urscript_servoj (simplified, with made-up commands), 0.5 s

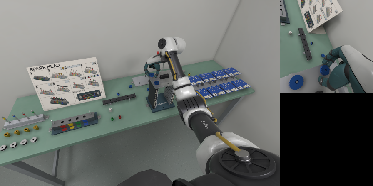R joints 45 31 76 50 -94 -34, 580 -398 243, -1 0 -100, 83 56 -1, 33, tips 15 23 125, 23 70 126, 6 71 126, -10 40 66, -22 39 60. Torso joints 413. Base. Head -28 45. Camera 67 -44 713, 62 -33 -71, -47 -88 0
servoj([0.7882, 0.5468, 1.3315, 0.8657, -1.6345, -0.6009])
rq_move(167)
set_thumb([0.015, 0.023, 0.125])
set_index([0.023, 0.070, 0.126])
set_middle([0.006, 0.071, 0.126])
set_ring([-0.010, 0.040, 0.066])
set_little([-0.022, 0.039, 0.060])
set_torso([0.413])
set_base([0.000, 0.000, 0.0000])
set_head([-0.4874, 0.7863])

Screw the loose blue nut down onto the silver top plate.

servoj([1.1546, 0.4792, 0.7203, 0.8744, -1.8619, -1.3987])
rq_move(166)
set_middle([0.006, 0.071, 0.125])
set_ring([-0.010, 0.040, 0.065])
set_little([-0.021, 0.039, 0.060])
set_base([0.000, 0.000, -0.0001])
